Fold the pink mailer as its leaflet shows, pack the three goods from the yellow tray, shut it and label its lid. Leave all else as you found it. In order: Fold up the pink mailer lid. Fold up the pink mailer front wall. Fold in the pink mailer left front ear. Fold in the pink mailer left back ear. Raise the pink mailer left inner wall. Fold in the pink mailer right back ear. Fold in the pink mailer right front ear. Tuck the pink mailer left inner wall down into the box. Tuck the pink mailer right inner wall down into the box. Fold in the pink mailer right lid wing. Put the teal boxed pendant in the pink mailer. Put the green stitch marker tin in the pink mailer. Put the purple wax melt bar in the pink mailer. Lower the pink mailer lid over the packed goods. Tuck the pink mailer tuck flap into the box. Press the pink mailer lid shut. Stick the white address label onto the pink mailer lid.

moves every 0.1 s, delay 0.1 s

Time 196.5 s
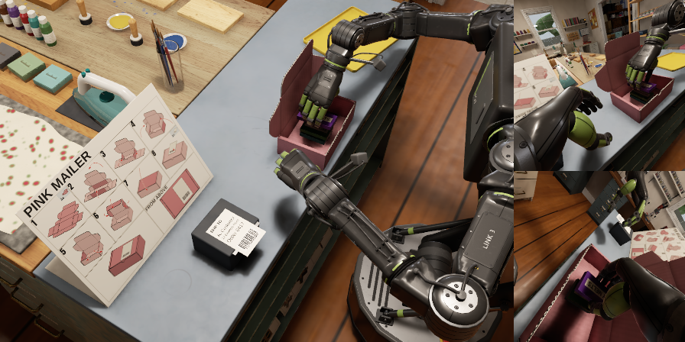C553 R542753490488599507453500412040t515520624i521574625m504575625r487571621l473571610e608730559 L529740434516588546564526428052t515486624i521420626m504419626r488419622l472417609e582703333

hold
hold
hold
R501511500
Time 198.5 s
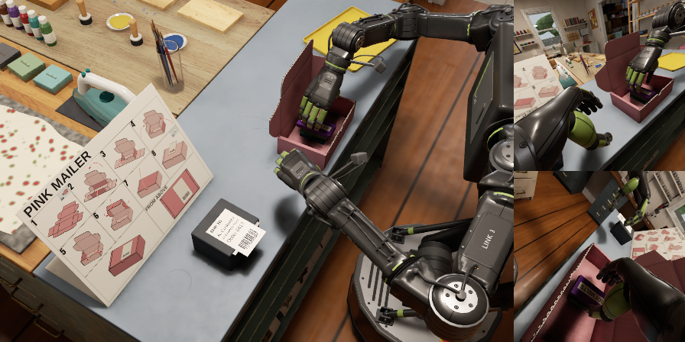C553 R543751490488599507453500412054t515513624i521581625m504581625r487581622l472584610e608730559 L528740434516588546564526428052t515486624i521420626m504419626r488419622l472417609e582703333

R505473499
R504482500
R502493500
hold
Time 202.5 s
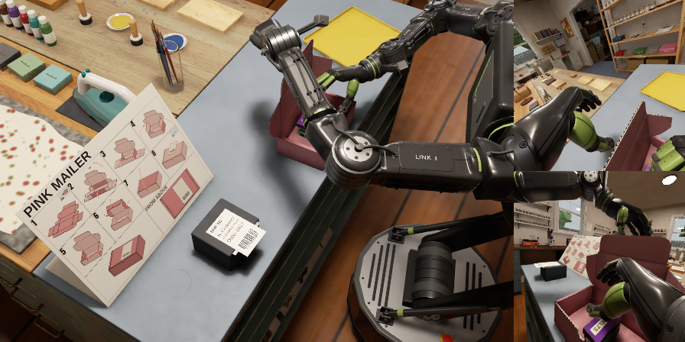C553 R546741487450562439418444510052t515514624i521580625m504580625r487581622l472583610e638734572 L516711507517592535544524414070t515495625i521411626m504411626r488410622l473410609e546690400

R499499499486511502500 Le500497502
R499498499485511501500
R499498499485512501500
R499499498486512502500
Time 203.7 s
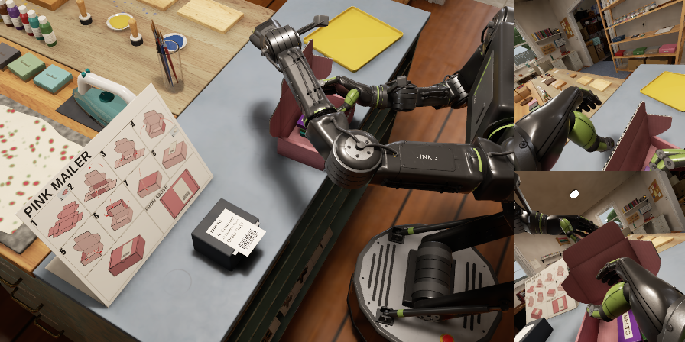C553 R541739487416517449446471579052t515514624i521580625m504580625r487581622l472583610e653773527 L516711507517592535544525414070t515495625i521411626m504411626r488410622l473410609e546689400

R497502501486512501500e498507472
R496501500486512502500e495505476
R495502501486511502500e492503479
R495502501487510501500e491502483
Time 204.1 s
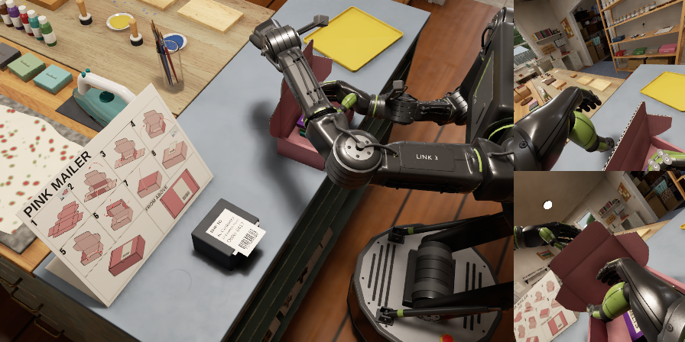C553 R538740488408506462462489592052t515514624i521580625m504580625r487581622l472583610e651776516 L516711507517592535544525414070t515495625i521411626m504411626r488410622l473410609e546689400

R496502501489509501500e492501483
R497501501493506501500e496501486
R499501501497503500500
R501499501499501500500
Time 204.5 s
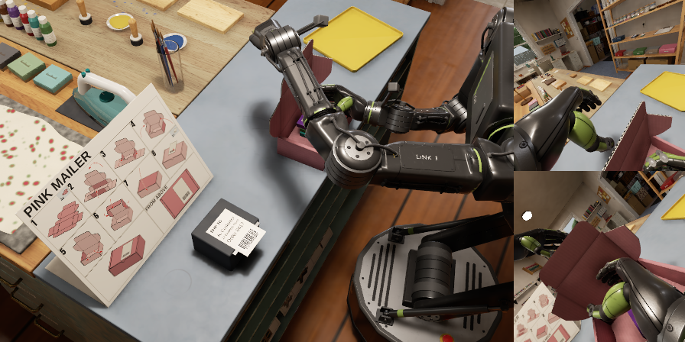C553 R536741489404501471471499596052t515514624i521580625m504580625r487581622l472583610e649776511 L516711507517592535544525414070t515495625i521411626m504411626r488410622l473410609e546689400

R501499500
hold
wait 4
R501499499 L502498501
hold
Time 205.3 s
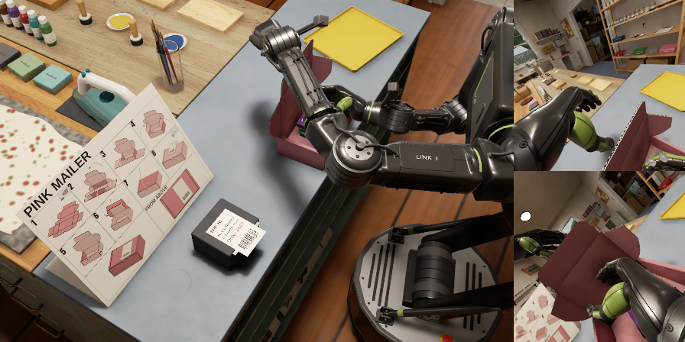C553 R536741489404501471471500596052t515514624i521580625m504580625r487581622l472583610e649776510 L516711507517592535544525414070t515495625i521411626m504411626r488410622l473410609e546689400

hold
hold
R499502501
R497506502 L502499499
R496508502
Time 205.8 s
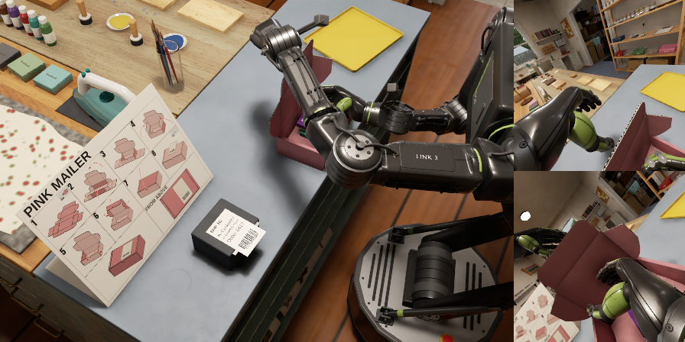C553 R536743489404501471471500596052t515514624i521580625m504580625r487581622l472583610e649776511 L516710507517592535544525414070t515495625i521411626m504411626r488410622l473410609e546688400

R496508502 L502499499
R496507503500499500500 L502498499
R495507503 L502498499
R495509504 L502498499500499500500
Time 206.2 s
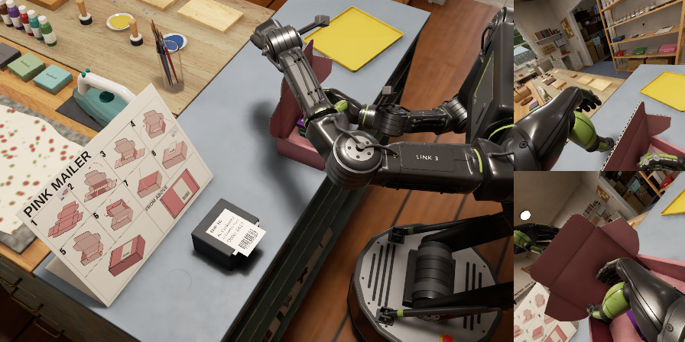C553 R533746490405501470470500595052t515514624i521580625m504580625r487581622l473583610e649776511 L516710506517592535544525414070t515495625i521411626m504411626r488410622l473410609e546688399

R495510503 L503499499
R497508502 L508497496
L514495493
R499506502m499502501 L517496492
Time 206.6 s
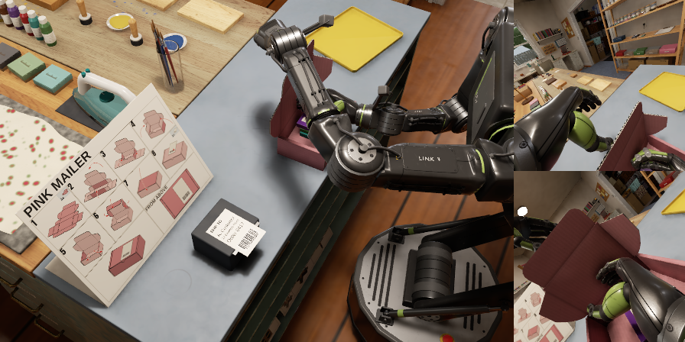C553 R532747491405504470470500595050t515514624i521579625m505578625r487581622l473583610e648776511 L520709504517592535545525414069t514495625i521411626m504411626r488410622l473410609e546688396

Ri500501500m499503501 L517500492
Rm499504501 L516503493t502502500
Ri501504500m499505501 L515506493
L514510494t503504500
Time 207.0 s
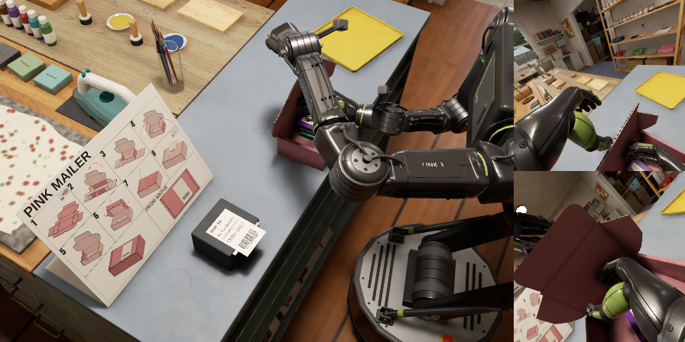C553 R532747490405504470470500595049t515514624i520576625m504577625r487581622l473583610e648776511 L526710501516592535545525414067t513493625i521411626m504411626r488410622l473410609e547687391

R498505502499500505500i501506501m499506501 L512513495t503505500
Ri501508501 L508510497t503506500
Ri502509501m499506500 Lt503508499
Ri502511501 L501504501t504510499
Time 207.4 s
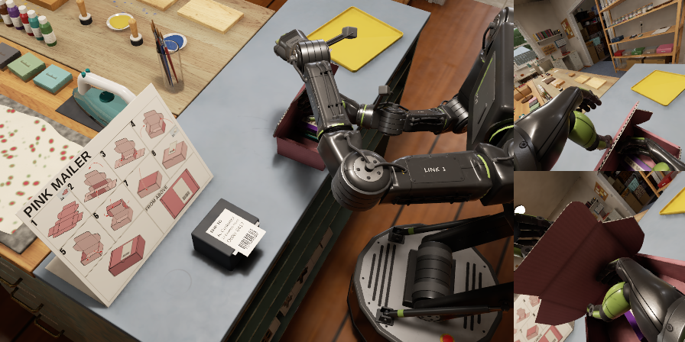C553 R533747490405505470470501595048t515514624i520575625m504579626r487581622l473583610e648776511 L530712499516592535545525414065t514490625i521411626m504411626r488410622l473410609e547688387

Ri502512501m500506500 Lt504511499
Ri502513501 Lt504511499
Ri502514501 L501503501t504512500
R496505503i503515501 Lt504513500
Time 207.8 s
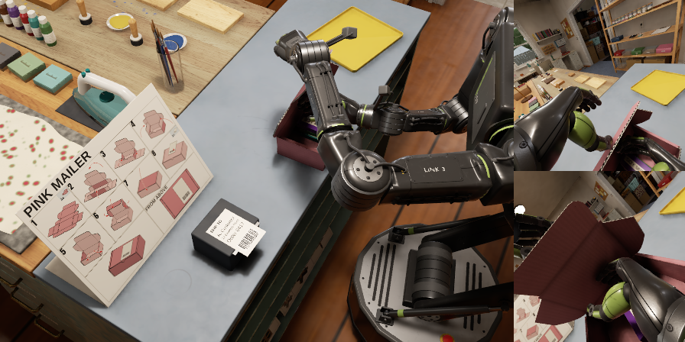C553 R533747490405505470470501595049t515514624i520575625m503580625r487581622l473583610e648776511 L530713499516592535545525414066t514492624i521411626m504411626r488410622l473410609e547688387

Ri503516501m501506501 L506504499t504513499
Ri503517501 L512505495
Ri503518501 L516505493t505514499e503495488
Ri502519500 L517505493499500499500t505514499
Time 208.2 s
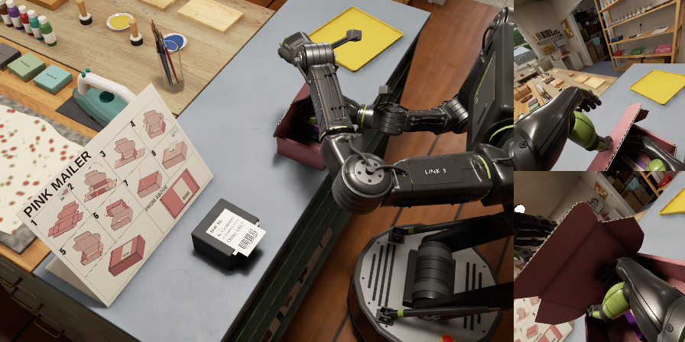C553 R533747490405505470470501595051t515514624i521576625m504582626r487581622l473583610e648776511 L534714497516592536545525414069t515494624i521411626m504411626r488410622l473410609e548687384

Rm500504500 L512504496t504513499
Ri502518499m500502500 L505503499
Ri500501500m500497499 Lt498496500
Ri499499500m500495499 Lt497491501
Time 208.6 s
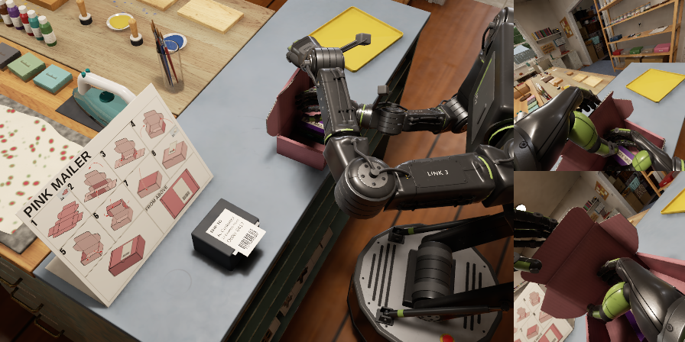C553 R532747490405505469469501595058t515514624i522588626m504585626r487581622l473583610e648776511 L537715496517592535545524414081t519506624i521410625m504411626r488410622l473410609e548687382

Ri499498500 Lt497490501
Ri499497500 Li500502500
Ri499497500 Lt499497500
Ri500497500
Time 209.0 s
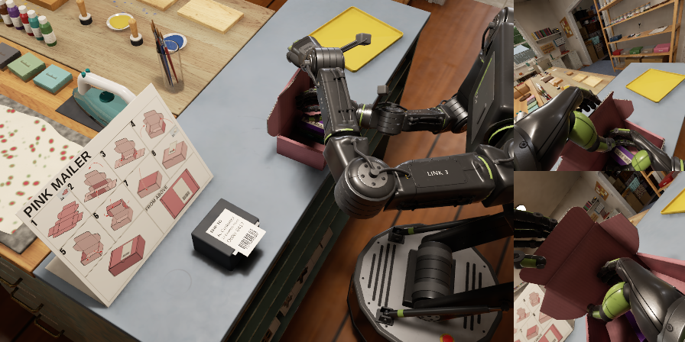C553 R532747491405505470470501595054t515513624i521585626m504581625r487581622l473583610e648776511 L537715496517592535545524414071t516496625i521410625m504411626r488410622l473410609e548687382

Ri500497500
L499500501
Ri500498500
hold
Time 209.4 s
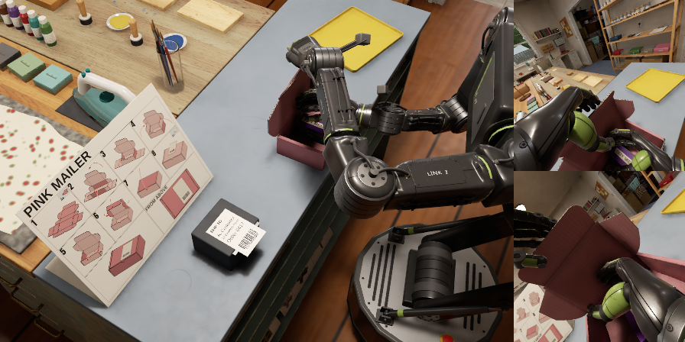C553 R532747491405505470470501595052t515513624i521580626m504580625r487581622l473583610e647776511 L537715496517592535545524414070t515496624i521411625m504411626r488410622l473410609e548687383

Rm500500501
Li500499500
L500495501
L500482501
L495472504499500500500
L478472513495500499500
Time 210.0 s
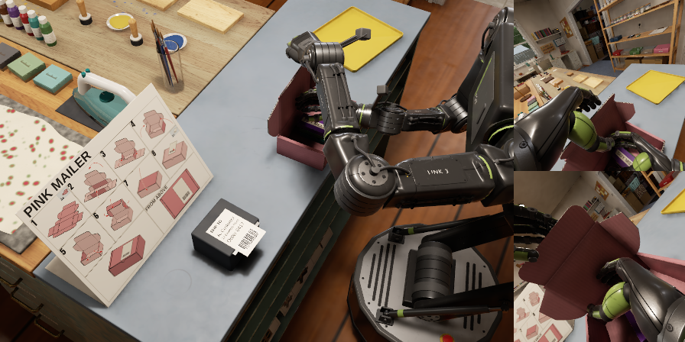C553 R532747490405505469469501595052t515514624i521580626m504580626r487581622l472583610e647776511 L536710496517592535545524414070t515496624i521410625m504411626r488410622l473410609e548686383

L465482521494500499500
L463503521500500500500
Rm500501499 L472518514506500502500e496517512
L493515501i500501500
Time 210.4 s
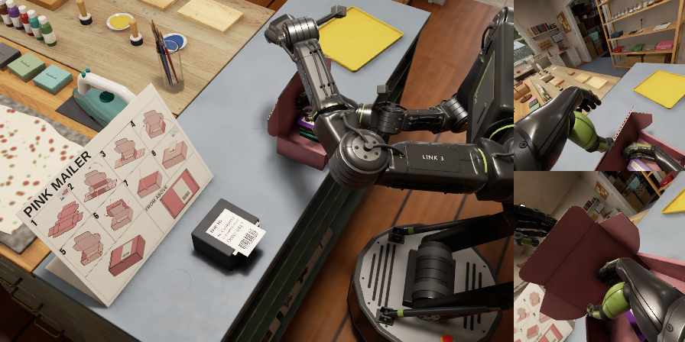C553 R532747491405505469469501595052t515514624i521580626m504580626r487581622l472583610e647776512 L523707504518593532545521413070t516496624i521410625m504411626r488410622l473410609e547684396

L511509493
L515508492t498501500
L513505494
Rm500500501 L511504496
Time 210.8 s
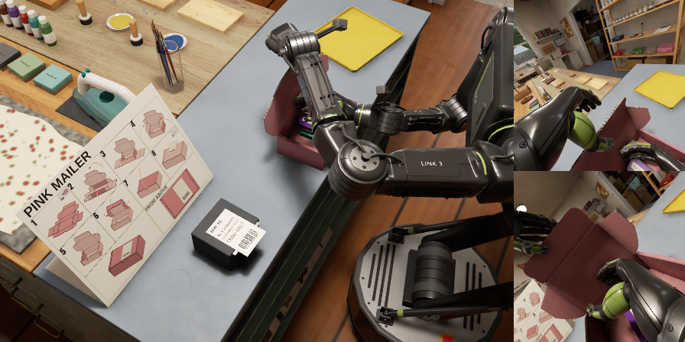C553 R531748491405504469469501595052t515514624i521580626m504580625r487581622l472583610e648776512 L525711502517592535545524414070t515496624i521411625m504411626r488410622l473410609e547687392

L510505496
Rm500501501 L510508495
L509509496
L506506498
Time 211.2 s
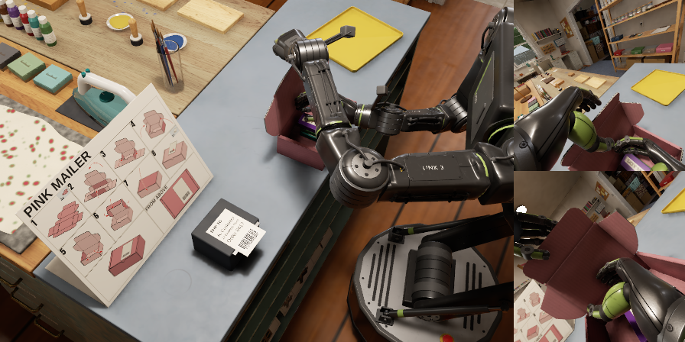C553 R531748491405504469469501595052t515514624i521580626m504580626r487581622l472583610e648776512 L530714500517592535545525414070t515496624i521411625m504411626r488410622l473410609e547688387

L503502499
Rm500501500
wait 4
L502498501
hold
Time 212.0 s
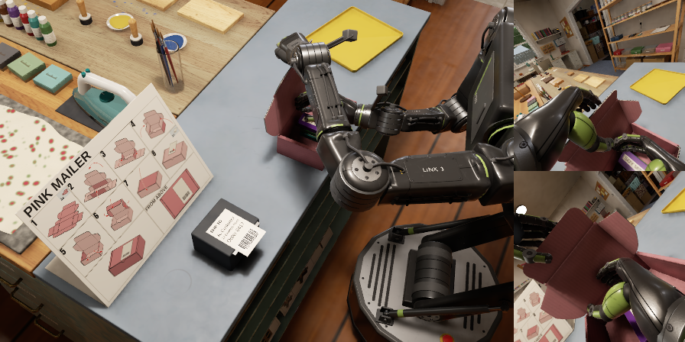C553 R531748491405504469469501595052t515514624i521580626m504580626r487581622l472583610e648776512 L530715499517592535545524414070t515496624i521411625m504411626r488410622l473410609e547688387

hold
Rm500501499 L501499500
hold
hold
Rm500502500 L501497500
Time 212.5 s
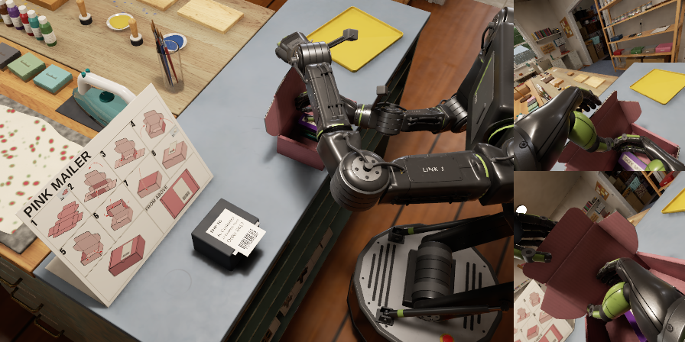C553 R531748491405504469469501595052t515514624i521580626m504580625r487581622l472583610e648776512 L530715499517592535544524414070t515496624i521411625m504411626r488410622l473410609e547688387

L501486500
Rm500502501 L501474500
L500468501e502482505
Rm500502501 L497469503
